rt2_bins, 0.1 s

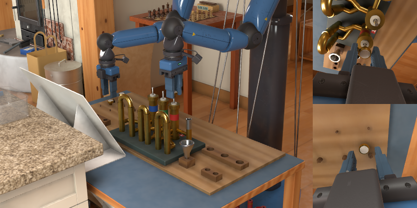R 484 -358 64, 0 0 -100, 8 -100 0, 41. L 548 114 208, 0 0 -100, -98 -17 0, 30. Base. Camera 1668 1336 829, -60 -71 -37, -75 66 -3

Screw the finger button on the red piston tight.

0 128 128 128 128 128 128 145 128 128 128 128 128 171 173 128 128 128
